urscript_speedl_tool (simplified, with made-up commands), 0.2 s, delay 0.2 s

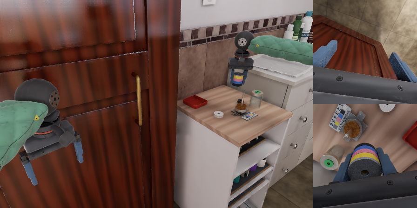R 412 437 1059, 0 100 -1, -99 0 11, 48. L -267 425 440, 0 100 0, -76 0 -65, 110. Base. Camera 596, -1 47 88, 100 1 0

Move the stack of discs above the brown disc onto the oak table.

right: speedl(in_tool([-0.034, 0.031, 0.157, 0.00, 0.01, 0.03]), a=5)
right: rq_move(153)
left: speedl(in_tool([0.003, 0.000, -0.002, 0.00, 0.00, 0.00]), a=5)
left: rq_move(0)
set_base([0.000, 0.000, 0.00])
